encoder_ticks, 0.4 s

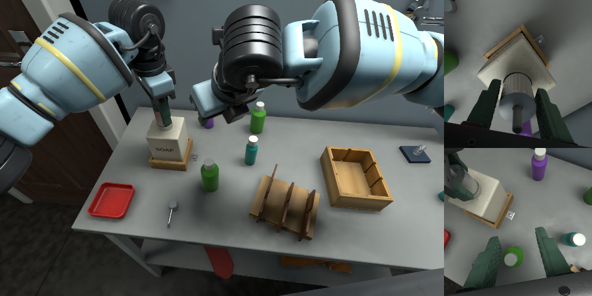R joints 118 28 -84 111 -113 82 61, 535 -42 218, 46 19 -87, 39 -92 1, 43. L joints 106 10 -65 62 -111 105 164, 617 78 165, 0 0 -100, 90 44 1, 42. Torso joints 402. Base. Head -8 50. Camera 192 -11 523, 64 -9 -77, -14 -99 0
3396,2364,1096,3308,767,2976,2741,43,3259,2156,1306,2758,787,3241,3911,42,402,0,0,2048,1957,2617

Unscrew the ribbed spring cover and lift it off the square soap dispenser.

3395,2364,1095,3308,767,2976,2741,43,3278,2165,1268,2759,823,3220,3464,42,403,0,0,2048,1957,2616
